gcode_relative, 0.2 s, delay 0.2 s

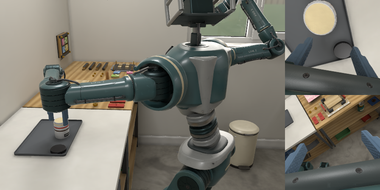R 182 -443 470, 72 19 -67, 20 -98 -6, 110. L 493 294 108, 0 1 -100, -100 -5 0, 77. Base. Camera -408 942 633, 54 -76 -36, -81 -59 1

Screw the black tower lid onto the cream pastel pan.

T2 G91 G1 X-10.2 Y11.5 Z-1.9 A0.2 B-0.4 C23.8 S77.1
